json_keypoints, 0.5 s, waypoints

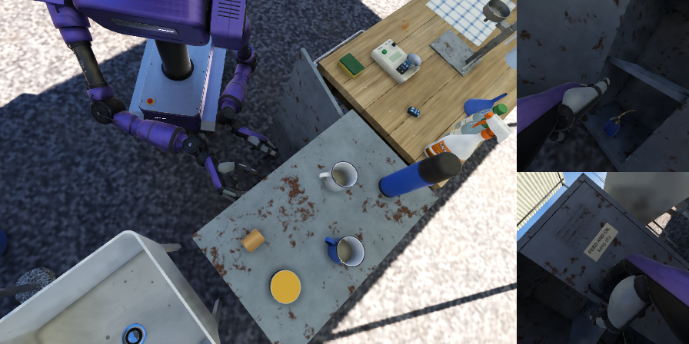R 800 532 575, 1 100 1, 100 -1 0, 66, tips 27 36 217, 37 128 219, 7 128 219, -22 129 213, -29 52 115. L 616 580 315, 81 24 -53, 28 -96 0, 0, tips 112 -168 139, 41 -140 183, 8 -147 194, -23 -137 185, -41 -65 95. Camera 1107 442 1710, -30 10 -95, -8 99 13
{"right": {"points": [799.5, 412.0, 574.0, 757.5, 532.3, 574.6, 843.4, 531.6, 575.0], "thumb": [26.7, 35.8, 217.3], "index": [36.5, 128.1, 219.3], "middle": [7.2, 127.7, 219.0], "ring": [-21.7, 129.0, 212.8], "little": [-29.4, 51.9, 114.9]}, "left": {"points": [519.1, 551.1, 379.3, 619.1, 570.4, 315.1, 613.5, 589.5, 315.2], "thumb": [112.3, -167.6, 139.2], "index": [40.6, -140.4, 183.2], "middle": [8.4, -147.2, 194.3], "ring": [-23.4, -136.7, 184.7], "little": [-41.5, -64.7, 94.7]}}

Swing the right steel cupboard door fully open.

{"right": {"points": [771.2, 440.8, 575.2, 729.0, 561.1, 575.3, 815.1, 560.5, 575.4], "thumb": [26.7, 35.6, 217.3], "little": [-31.4, 55.0, 108.9]}, "left": {"points": [519.2, 551.2, 379.7, 619.3, 570.4, 315.6, 613.7, 589.6, 315.7], "index": [40.4, -140.3, 183.1], "middle": [8.4, -147.1, 194.2], "ring": [-23.4, -136.0, 185.3]}}
